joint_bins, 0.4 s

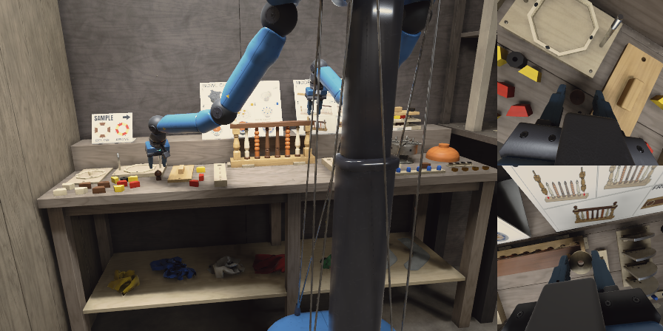R joints -18 30 93 -6 -106 16, 624 -60 260, 31 -1 -95, -1 -100 0, 38. L joints 58 30 55 20 -62 -44, 467 698 74, 47 17 -87, 34 -94 0, 48. Torso joints 823. Base. Camera -1044 427 478, 96 -9 -27, -10 -99 -3

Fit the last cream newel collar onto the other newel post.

120 135 114 126 133 134 78 128 127 129 128 128 128 130 128 128 128 128
